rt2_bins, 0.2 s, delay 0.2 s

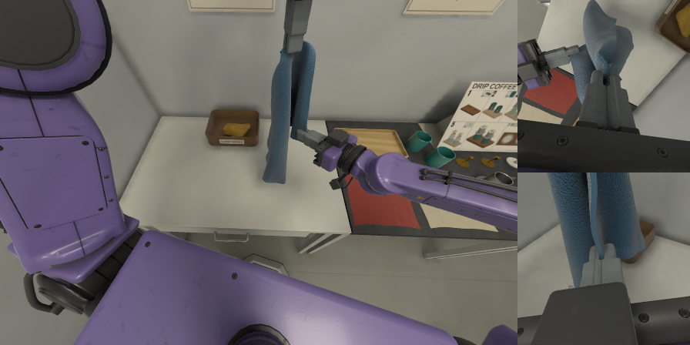R 469 3 1135, 52 83 -21, 85 -53 0, 3. L 495 69 1329, 0 0 -100, 82 57 0, 5. Base. Head 17 58. Camera 116 20 1474, 51 15 -85, 29 -96 0

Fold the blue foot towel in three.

0 128 128 128 128 128 128 254 128 128 128 128 128 128 255 128 128 128 128 128
